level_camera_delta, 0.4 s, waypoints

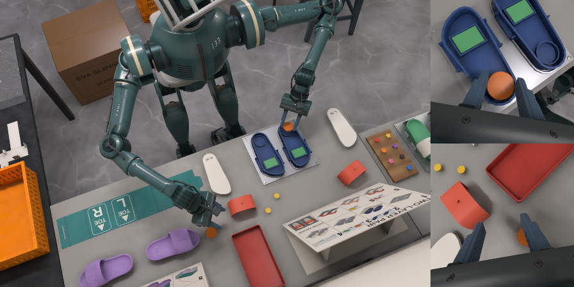R -35 1265 314, 52 85 -11, -21 0 -98, 54. L 243 1287 691, -21 85 -48, -92 0 40, 41. Base. Camera 1364, -4 90 43, 100 4 0

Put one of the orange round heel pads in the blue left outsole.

R470546464500512500500 L500516500501500500496 B500500500
